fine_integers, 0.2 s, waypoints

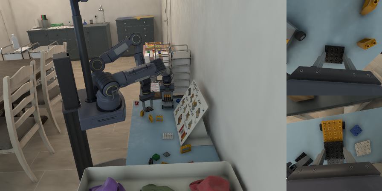R 561 108 71, 3 7 -100, 92 -39 0, 57. L 394 112 19, 2 -7 -100, -98 -22 0, 57. Base. Camera -108 -1428 883, 26 87 -42, 94 -32 -7
56125,10821,7086,-25841,-17021,-1043,5681,39358,11227,1938,24192,-19348,865,5666,0,0,0

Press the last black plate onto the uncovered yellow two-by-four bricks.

55788,10414,4646,-25860,-17066,-854,4570,39412,11232,1925,24202,-19338,861,4574,-12,-7,2
